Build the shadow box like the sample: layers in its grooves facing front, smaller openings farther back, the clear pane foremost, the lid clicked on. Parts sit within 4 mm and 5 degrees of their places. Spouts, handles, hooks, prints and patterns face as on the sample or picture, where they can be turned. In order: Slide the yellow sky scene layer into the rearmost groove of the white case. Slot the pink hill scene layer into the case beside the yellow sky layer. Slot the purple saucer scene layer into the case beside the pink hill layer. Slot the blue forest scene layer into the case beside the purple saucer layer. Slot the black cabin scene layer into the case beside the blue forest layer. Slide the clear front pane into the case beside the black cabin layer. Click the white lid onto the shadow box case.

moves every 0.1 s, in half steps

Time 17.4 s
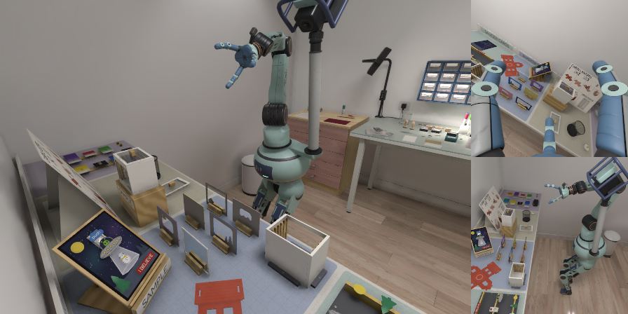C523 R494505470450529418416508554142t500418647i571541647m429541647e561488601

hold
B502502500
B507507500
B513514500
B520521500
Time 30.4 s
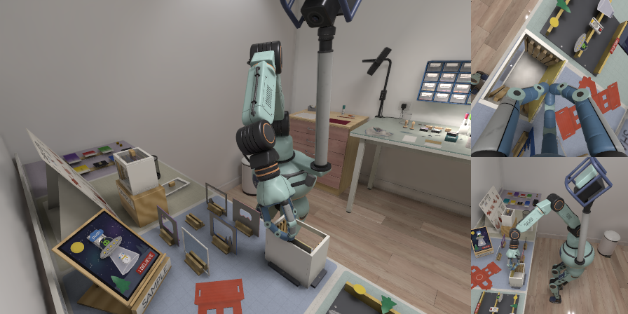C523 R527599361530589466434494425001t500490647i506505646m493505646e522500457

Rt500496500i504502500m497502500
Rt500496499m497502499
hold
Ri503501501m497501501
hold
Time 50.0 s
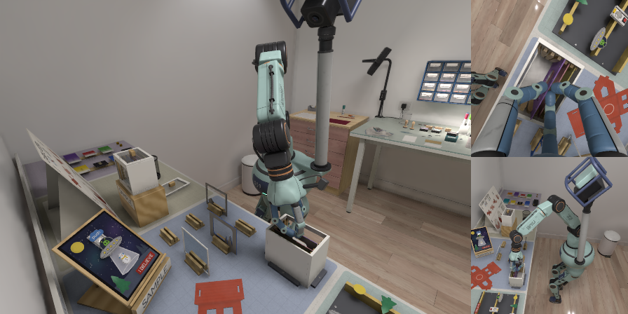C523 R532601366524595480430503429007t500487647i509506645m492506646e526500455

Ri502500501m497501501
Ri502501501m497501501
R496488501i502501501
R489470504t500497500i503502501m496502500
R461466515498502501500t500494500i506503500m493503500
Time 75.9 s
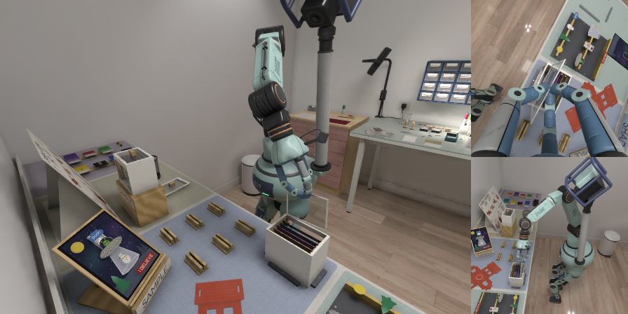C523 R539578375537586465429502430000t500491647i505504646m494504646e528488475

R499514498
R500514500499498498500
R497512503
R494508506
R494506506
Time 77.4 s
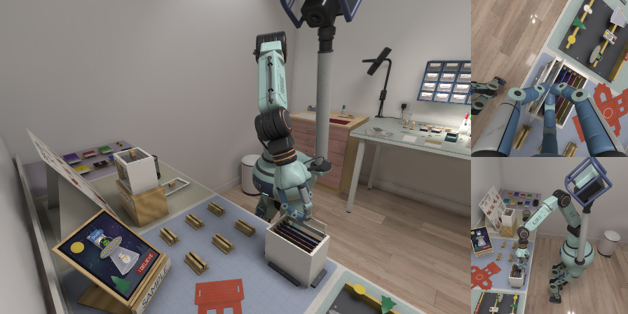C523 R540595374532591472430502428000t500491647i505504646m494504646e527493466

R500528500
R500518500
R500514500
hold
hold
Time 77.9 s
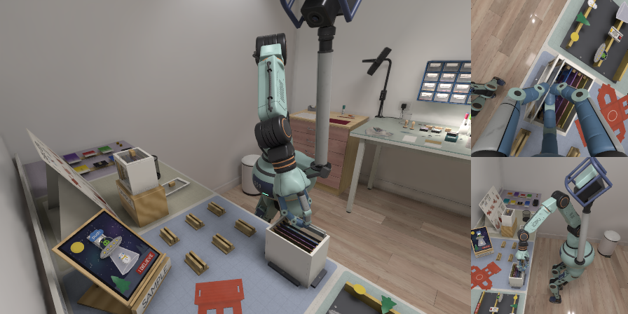C523 R540599373532591472430502429000t500491647i505504646m494504646e527494463

hold
R500502500t500506497i494496496m506496496
R500504500t500499500i499500500m501500500
Rt500498500i502501500m498501500
Rt500496500i503501500m496502500
Rt500494500i505502500m496502500
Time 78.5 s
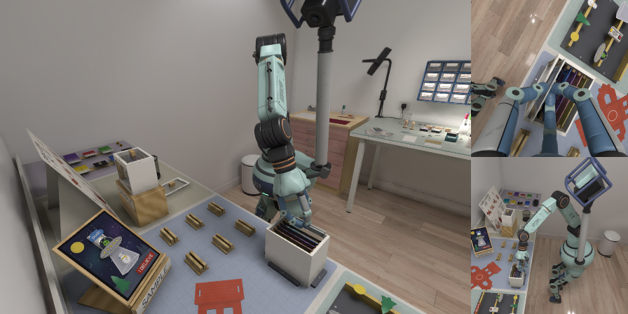C523 R540599373532591472430502429005t500489646i508506646m491506646e527494463

Rt500494500i506502500m496501500
Ri504501500
Rt500499500
R497490503t500501500
R494474506501498502500t500499500i502501500m497501500
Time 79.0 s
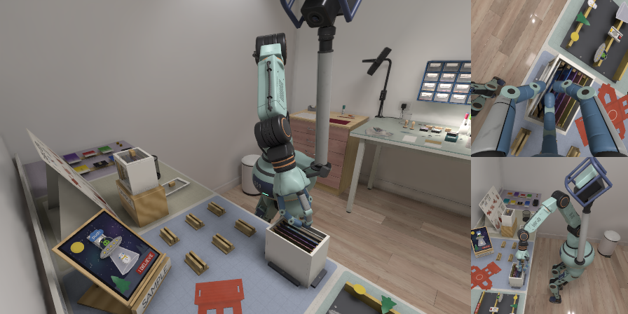C523 R539598374532591472430502428013t500485646i512508646m488507646e527494464

R474468522501490504500t500490500i510505500m490506500
R445472544500482506500
R422486563498476507500
R413500572499470509500
R409508575499466511500
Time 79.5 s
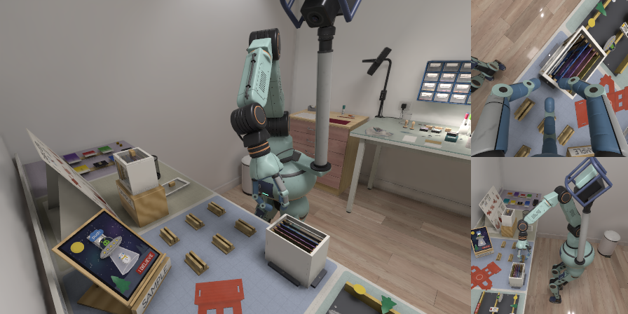C523 R522594389531592477447497415035t500475646i522512646m478513646e523490473

R408510578500464513500
R408510578501464515500
R408512576501462515500
R408512576501460515500
R408510576499460515500
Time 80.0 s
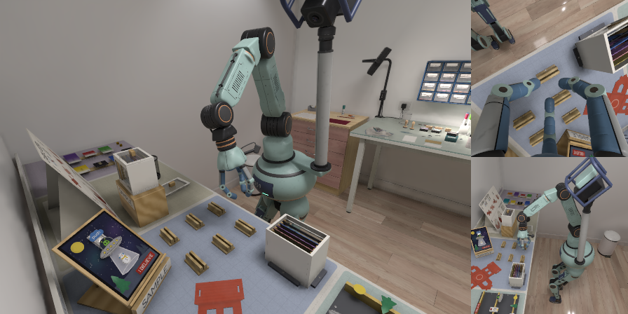C523 R497597410526596486480492402035t500475646i522513646m478513646e517488480

R408510578499458515500
R406510578501458516500
R406512577501458516500
R408512576499458515500
R408512578499458515500
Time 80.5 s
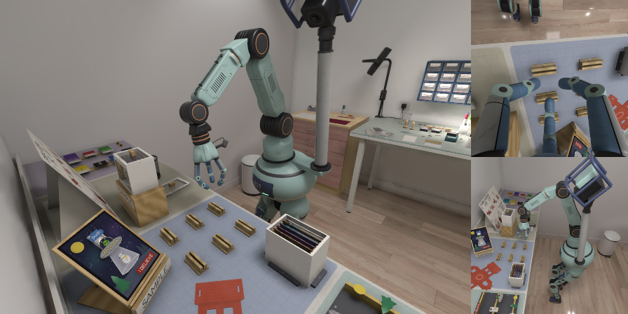C523 R472599431518598493520489403035t500475646i522513646m478513646e512488485

R410510577501460516500
R408510578501460516500
R408512576501460515500
R408512576501462515500
R404510579501462515500
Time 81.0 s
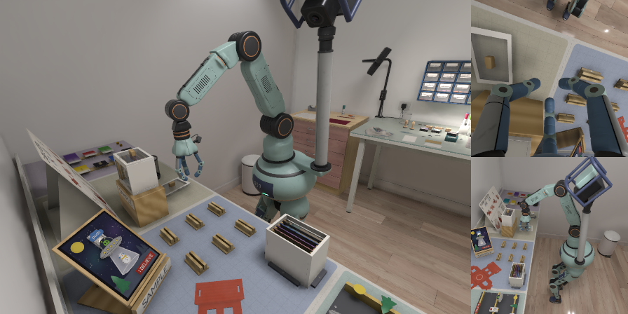C523 R447602452507600497555493417035t500475646i522513646m478513646e505489490

R408514578500464513500
R409520573500468513500
R423528564499474511500
R437534551499478511500
R457536536501484508500
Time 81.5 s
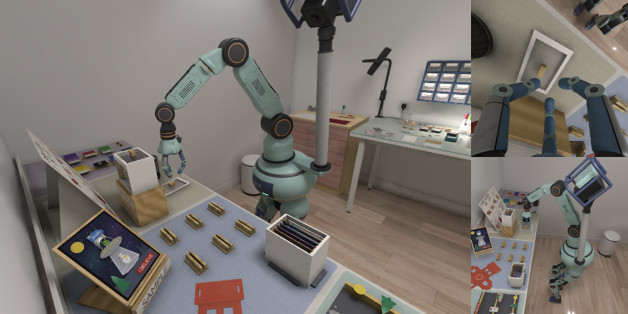C523 R426609470499600496575498434035t500475646i522513646m478513646e494494493

R477532519501490504500
R489524506
R496514501501498502500
hold
hold
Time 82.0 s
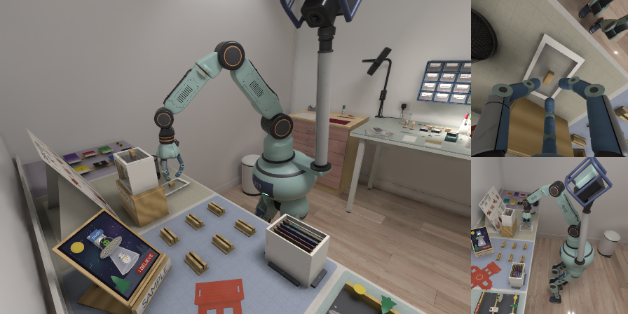C523 R424613471498600497577500436035t500475646i522513646m478513646e491497493

R501512502
R501526504
R501538502498500501500
R500544500t500505500i496498500m504497500
R502536499
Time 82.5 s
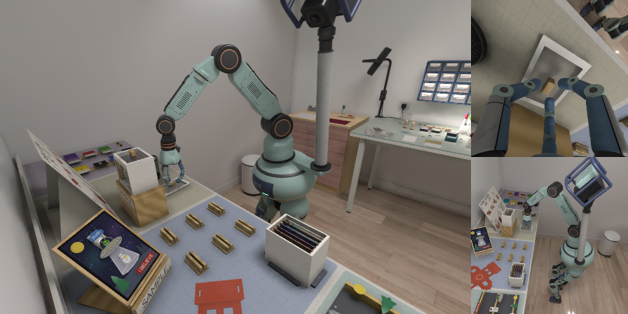C523 R424622472498600496577499436031t500477646i521512646m480512647e487499492

R502526499t500505500
R500512500t500505500i496498500m504498500
Rt500504500m504498500
Rt500505500m504498500
Rt500499500i497498501m499500500
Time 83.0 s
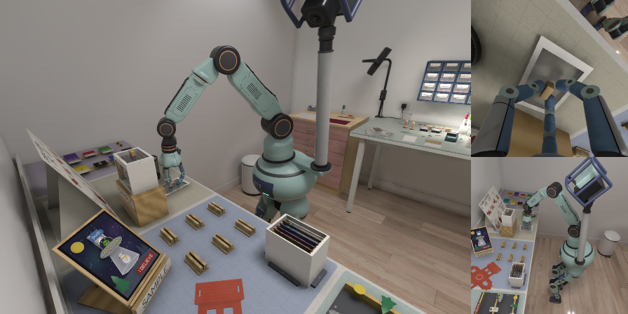C523 R425623472497600496577499436021t500482647i517510646m484510647e486500492

Rt500499500i497498501
Ri496497501
Ri496498500
Ri495497500
hold
R497500499t500503499i497498499m504498499
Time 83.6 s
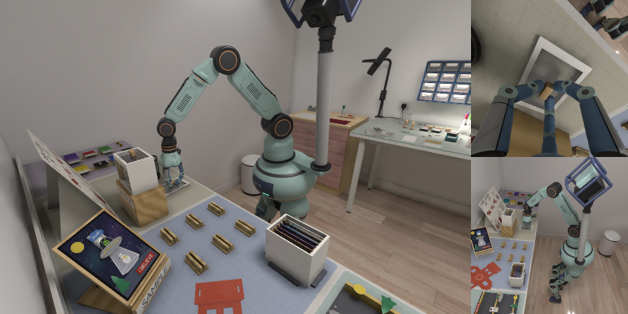C523 R425623472498600496577499436020t500481647i513508647m482510647e486500492

R499496498t500509496i491494495m511494495
Rt500514493i485491490m517490490
Rt500511495i489492493m510493495
Rt500512495i493491494m503495498
Ri495490495m500496500
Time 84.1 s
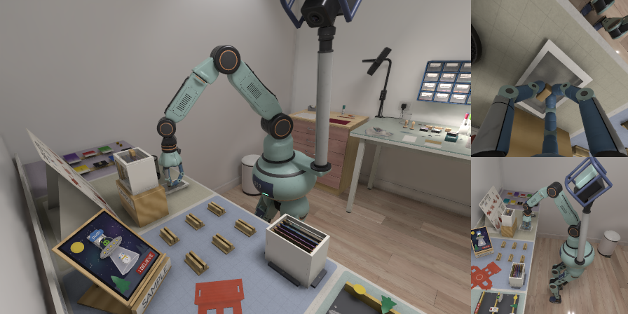C523 R425623472497600496577499436010t500483646i507508644m492507643e487500492

Ri495489495m500495499
hold
R500498500
R500494500i496497498m506492496
R500490500i497500499m507491495
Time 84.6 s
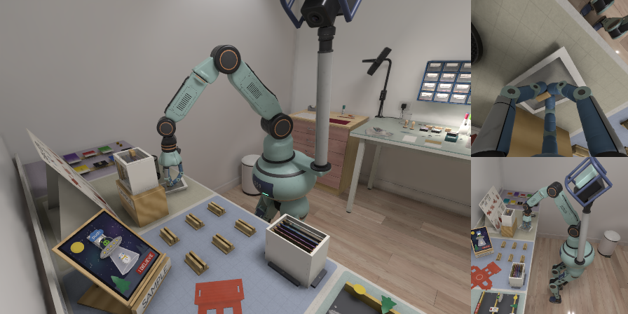C523 R425622472497600496577499436008t500486645i507501643m488508645e487500492

R500492500
hold
Ri497500499m507490495
hold
hold
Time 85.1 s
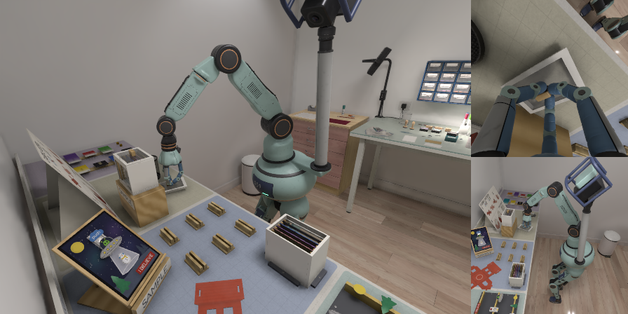C523 R425621472497600496577499436008t500486645i507502643m488508645e487499492

R500506500
R500512500t500507497i498500500m506493496
Rt500502499i499500500m502497499
Rt500499500i501500500m499500500
Rt500497500i503501500m497501500
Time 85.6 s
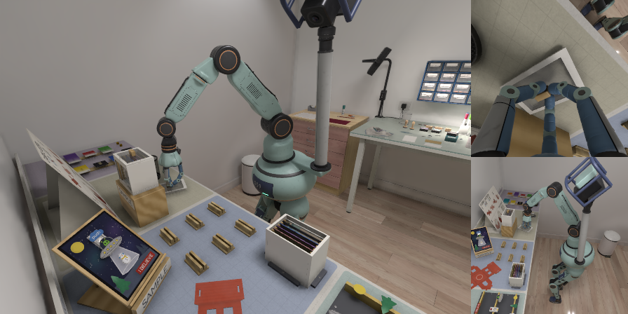C523 R425623472497600496577499436010t500484646i507502643m486508646e486500492

Rt500495500i505503500m496502500
Rt500490500i512508502m491505500
Rt500492501i512508503m493504501
Ri509507503
hold
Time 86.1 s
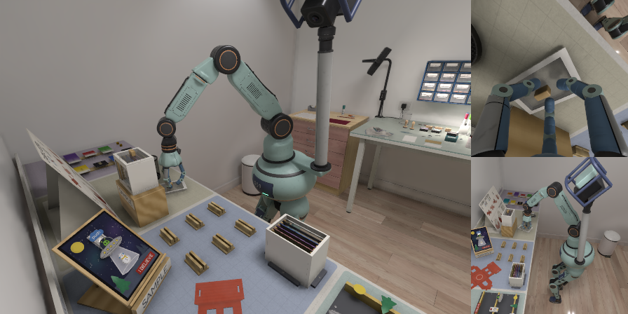C523 R425623472497600496577499436033t500475647i520511646m478513646e487500492

Ri503502500
R500498500i502501500
R500498500500504500500
R497498499502510499500
R494500496502522499500
R493500492503530497500
